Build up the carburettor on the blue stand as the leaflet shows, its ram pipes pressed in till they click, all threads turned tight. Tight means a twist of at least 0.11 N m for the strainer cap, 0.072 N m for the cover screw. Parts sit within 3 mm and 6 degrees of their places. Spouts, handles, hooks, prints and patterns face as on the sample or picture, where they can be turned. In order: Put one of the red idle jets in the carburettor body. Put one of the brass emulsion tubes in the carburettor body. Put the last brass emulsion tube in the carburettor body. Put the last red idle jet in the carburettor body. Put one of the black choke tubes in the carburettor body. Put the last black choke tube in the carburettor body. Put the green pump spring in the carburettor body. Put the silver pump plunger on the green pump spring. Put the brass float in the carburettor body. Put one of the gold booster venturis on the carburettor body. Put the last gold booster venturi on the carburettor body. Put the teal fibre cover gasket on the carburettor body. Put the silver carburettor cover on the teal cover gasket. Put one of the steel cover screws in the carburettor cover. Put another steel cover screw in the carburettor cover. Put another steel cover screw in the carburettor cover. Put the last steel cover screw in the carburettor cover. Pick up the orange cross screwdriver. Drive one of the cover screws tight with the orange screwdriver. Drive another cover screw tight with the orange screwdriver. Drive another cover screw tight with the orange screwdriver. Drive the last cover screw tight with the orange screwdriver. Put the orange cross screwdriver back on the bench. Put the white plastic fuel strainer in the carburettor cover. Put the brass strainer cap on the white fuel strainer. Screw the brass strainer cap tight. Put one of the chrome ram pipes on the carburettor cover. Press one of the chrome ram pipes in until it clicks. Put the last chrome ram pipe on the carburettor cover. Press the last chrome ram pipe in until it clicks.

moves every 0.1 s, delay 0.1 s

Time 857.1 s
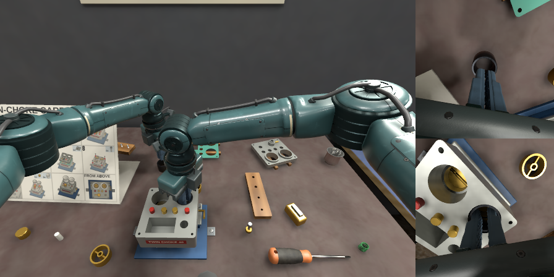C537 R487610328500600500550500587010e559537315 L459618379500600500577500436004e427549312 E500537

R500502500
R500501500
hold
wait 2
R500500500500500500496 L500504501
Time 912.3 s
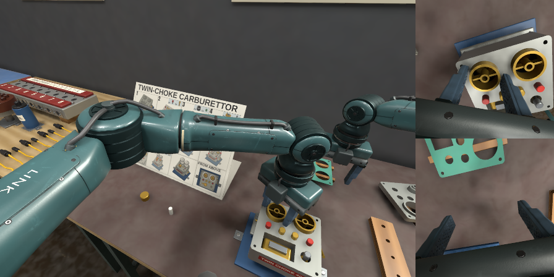C537 R588607348500600500591500458096e621533283 L542604317500600500558500418049e467543311 E500537

R508509516 L498486500
R516517529 L492479500
R521523540 L482476500
R523525543 L465480499500499499500
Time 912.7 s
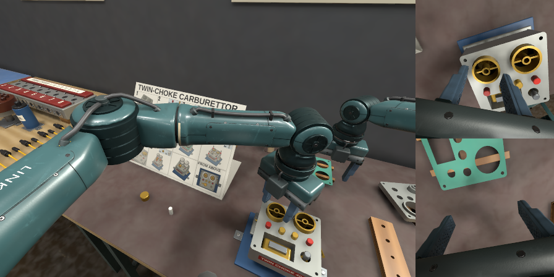C537 R594613357500600499591500458096e615538291 L539597317500600500558500418049e462539312 E500537

R522523541 L451486498501499499471e448489507
R517518531501500499500 L442492498501499498500e439493504
R511511520 L438497498501498498500e435499499
R506505510 L436502497502498498500e431501492
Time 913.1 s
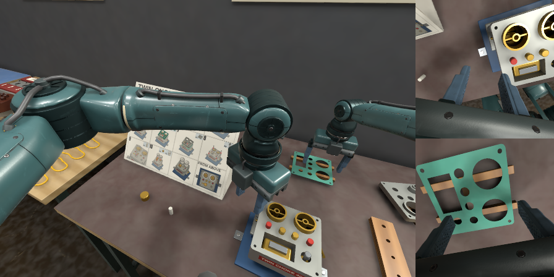C537 R602622373499600499591500458096e603546301 L517592316503600502559500419035e436536314 E500537

Re498501501 L437506497502498498500e434505486
L438508497501498498500e432506479
L437510497502498497500
L437513497502498497500
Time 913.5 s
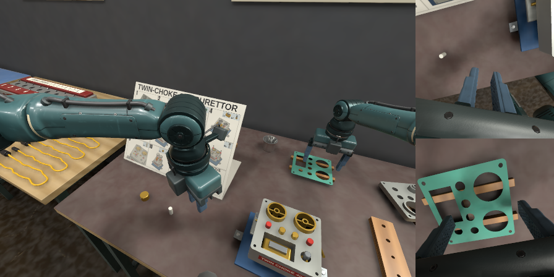C537 R602622374500600500591500458096e603546302 L489593314507600506562500421020e407538304 E500537

L438513497502498498500
R500500500 L440514497502497498500
L439514498502497498500e449506443
L437514497502498498500
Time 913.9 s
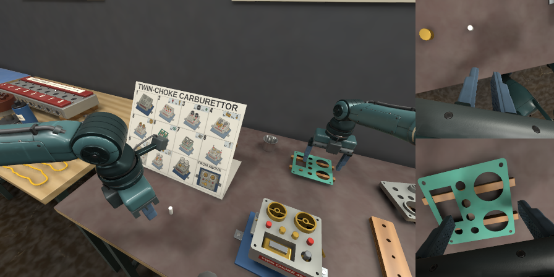C537 R602622374500600500591500458096e603546302 L462599313512599510565500424020e381542282 E500537

L438513498502498498500
L441512498501498498500
L446509498501499499500
L459506499501499499500
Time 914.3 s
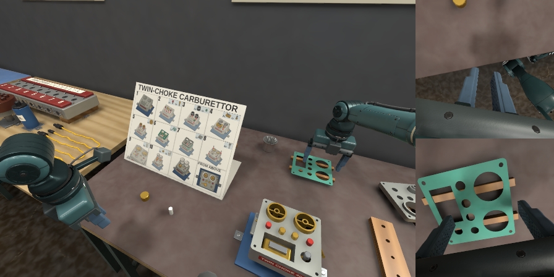C537 R602622374500600500591500458096e603546302 L435605312515598512567499425020e369544254 E500537

L475504500
L489502500
L496500500
hold
